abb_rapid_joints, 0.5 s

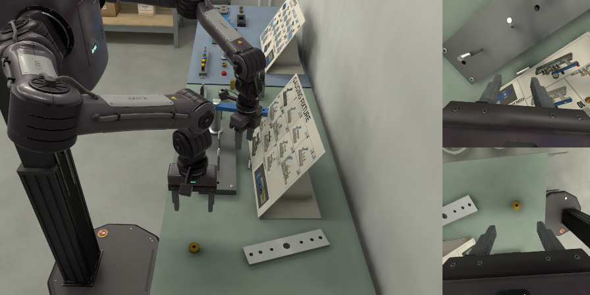R joints 108 65 -127 114 -68 -1 46, 408 -315 1042, -1 0 -100, -100 1 1, 72. L joints 83 5 -110 59 -69 5 107, 549 30 975, -1 0 -100, 63 78 -1, 51. Torso joints 902. Base. Camera 464 -946 1754, 1 77 -64, 100 1 3
T_ROB_R: MoveAbsJ [107.7,65.4,-126.7,113.6,-68.3,-1.3,46.2], vmax, fine, tool0;
T_ROB_R: g_MoveTo 72.0;
T_ROB_L: MoveAbsJ [83.3,5.1,-109.8,58.9,-69.0,4.8,106.9], vmax, fine, tool0;
T_ROB_L: g_MoveTo 50.8;
Set_torso [902.1];
Set_base [0.0,0.0,0.0];

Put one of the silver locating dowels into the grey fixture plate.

T_ROB_R: MoveAbsJ [107.7,65.4,-126.6,113.7,-68.4,-1.3,46.3], vmax, fine, tool0;
T_ROB_L: MoveAbsJ [73.3,-1.2,-106.2,39.4,-67.0,0.9,125.9], vmax, fine, tool0;
Set_base [-0.1,0.0,0.0];
